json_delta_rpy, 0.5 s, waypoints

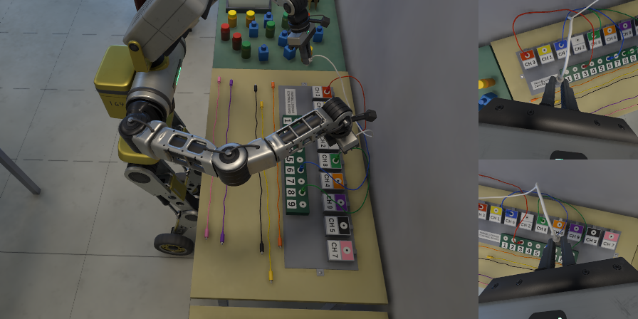R 630 -143 297, 32 18 -93, 49 -87 0, 12. L 518 215 296, 33 -16 -93, -43 -90 0, 12. Base. Camera 381 -786 1205, -5 52 -85, 99 11 0

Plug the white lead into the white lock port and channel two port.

{"right": {"position": {"x": 30.6, "y": 157.4, "z": -98.8}, "rotation": {"roll": 8.2, "pitch": -13.7, "yaw": -14.8}, "grip": 0.00}, "left": {"position": {"x": 12.0, "y": -77.6, "z": -98.4}, "rotation": {"roll": -6.8, "pitch": -14.5, "yaw": 14.5}, "grip": 0.00}, "base": {"forward": -0.1, "left": 0.1, "turn_left": 0.0}}
